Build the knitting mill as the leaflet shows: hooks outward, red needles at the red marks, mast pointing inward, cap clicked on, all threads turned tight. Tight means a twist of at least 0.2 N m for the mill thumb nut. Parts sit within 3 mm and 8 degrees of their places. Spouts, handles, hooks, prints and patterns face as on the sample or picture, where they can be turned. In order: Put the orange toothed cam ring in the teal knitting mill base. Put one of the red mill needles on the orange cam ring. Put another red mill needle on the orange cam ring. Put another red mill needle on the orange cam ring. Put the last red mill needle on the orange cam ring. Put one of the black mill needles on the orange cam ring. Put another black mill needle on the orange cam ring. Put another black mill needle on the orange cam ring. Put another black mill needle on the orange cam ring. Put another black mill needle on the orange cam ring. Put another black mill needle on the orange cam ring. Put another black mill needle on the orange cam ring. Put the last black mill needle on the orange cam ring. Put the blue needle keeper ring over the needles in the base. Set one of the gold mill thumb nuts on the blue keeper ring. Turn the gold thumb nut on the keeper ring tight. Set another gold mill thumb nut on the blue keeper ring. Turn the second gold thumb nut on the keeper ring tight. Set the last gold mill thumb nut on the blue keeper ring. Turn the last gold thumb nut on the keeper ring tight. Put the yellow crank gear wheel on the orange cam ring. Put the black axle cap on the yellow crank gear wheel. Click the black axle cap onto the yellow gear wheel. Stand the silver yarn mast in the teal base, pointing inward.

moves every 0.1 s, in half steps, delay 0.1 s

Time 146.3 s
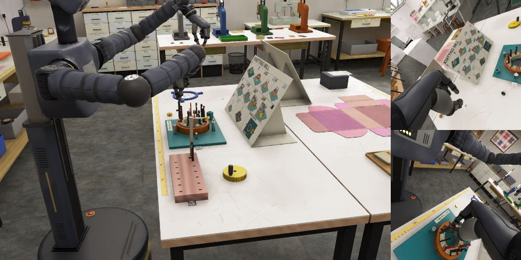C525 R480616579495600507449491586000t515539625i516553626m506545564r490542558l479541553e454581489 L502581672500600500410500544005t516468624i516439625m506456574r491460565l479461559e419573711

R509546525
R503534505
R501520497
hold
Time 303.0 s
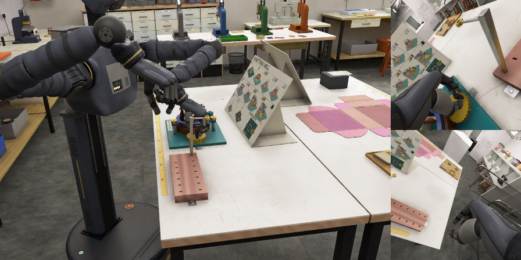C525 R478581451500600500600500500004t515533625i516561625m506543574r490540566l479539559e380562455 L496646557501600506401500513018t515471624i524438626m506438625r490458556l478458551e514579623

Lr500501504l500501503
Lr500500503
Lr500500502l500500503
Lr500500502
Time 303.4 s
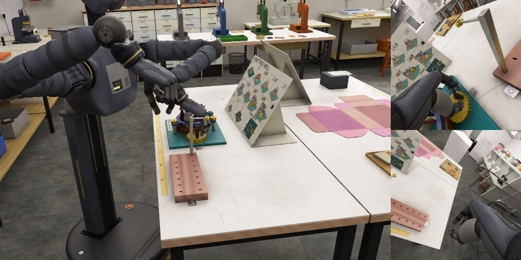C525 R478581451500600500600500500004t515533625i516561625m506543574r490540566l479539559e380562455 L496646556501600506401500513025t515473624i524433626m506433625r490460562l478461555e514579623

L500490500r500500502l500499503
L500474500r500500502l501500502
L508452509499504498500r500500502e501468521
L523428525499508498500e503450553
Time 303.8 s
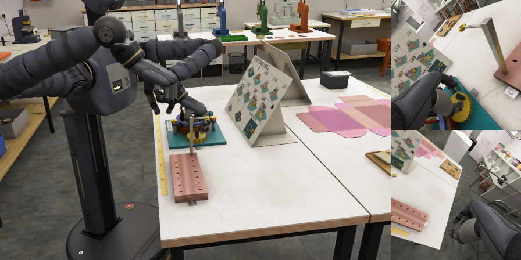C525 R478581451500600500600500500004t515533625i516561625m506543574r490540566l479539559e380562455 L497642557501600506401500514025t515473624i524433626m506433625r490460565l478460559e514578623

L541418545498514501500e501450590
L557420563498520501500l500501500e496456631
L571424573498524501500
L574428579498526501500
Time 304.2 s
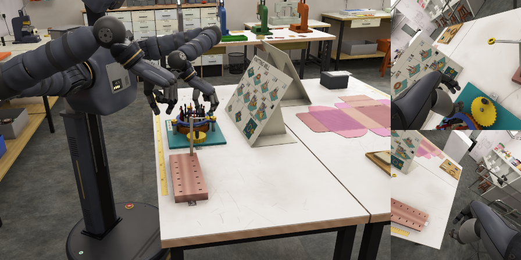C525 R478581451500600500600500500004t515533625i516561625m506543574r490540566l479539559e380561455 L507625567502600505403500526025t515473624i524433626m506433625r490460566l479461559e514567641

L574430579498526501500
L573430577498526501500
L573430577498526501500
L574430579498526501500e448504590
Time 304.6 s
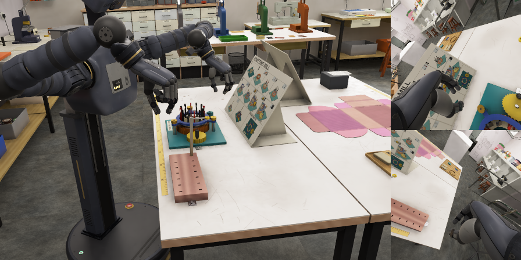C525 R478581451500600500600500500004t515533625i516561625m506543574r490540566l479539559e380561455 L523609584501600503410500544025t515473624i524433626m506433625r490460566l478461559e506566672

L574430579500526500500
L573430577500526500500
L575430576498526501500
L576432577498526501500
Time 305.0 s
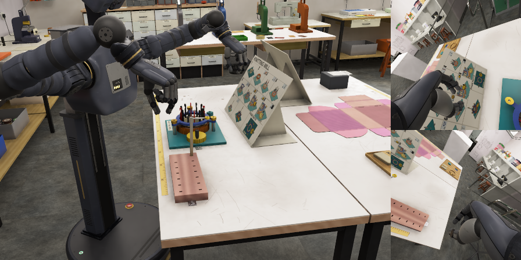C525 R478581451500600500600500500004t515533625i516561625m506543574r490540566l479539559e380561455 L539594601501600501420500560025t515473624i524433626m506433625r490460566l478461559e496568688

L573436577500524500500
L568444573500524500500
L556464557500520500500e499490498
L535492537500512500500
